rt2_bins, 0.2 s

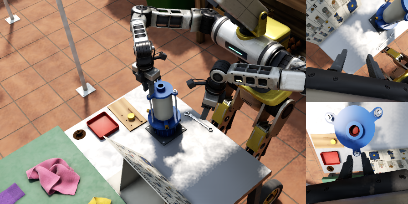R 451 -150 301, 0 0 -100, -15 99 0, 22. L 388 114 336, 15 -21 -97, -80 -59 0, 50. Base. Camera 1080 853 1438, -38 -59 -71, -78 62 -10

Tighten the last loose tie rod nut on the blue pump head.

0 129 128 117 128 128 131 204 128 128 128 128 128 128 140 128 128 128
